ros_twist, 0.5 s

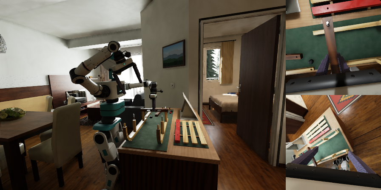R 408 -435 445, 26 32 -91, -60 -69 -42, 128. L 459 84 160, -1 0 -100, -3 -100 0, 34. Base. Camera 666 -1231 504, -23 96 -14, 97 23 -5

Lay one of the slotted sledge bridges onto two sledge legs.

right_twist: {linear: {x: 0.000, y: 0.000, z: 0.000}, angular: {x: 0.00, y: 0.00, z: 0.00}}
right_gripper: {position: 0.128}
left_twist: {linear: {x: 0.000, y: 0.000, z: -0.002}, angular: {x: 0.00, y: 0.00, z: 0.00}}
left_gripper: {position: 0.046}
cmd_vel: {linear: {x: 0.000, y: 0.000}, angular: {z: 0.000}}
